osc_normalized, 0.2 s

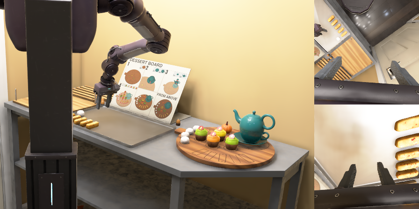R 519 -191 76, 20 14 -97, -55 84 1, 47. L 513 189 592, 0 0 -100, 0 100 0, 110. Base. Camera -1384 -116 665, 94 -17 -29, -16 -99 5

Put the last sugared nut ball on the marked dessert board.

[0.142, 0.267, -0.003, 0.002, 0.004, 0.101, 0.15, 0.000, 0.003, 0.000, 0.000, 0.000, 0.000, -1.00, 0.000, 0.000, 0.000]
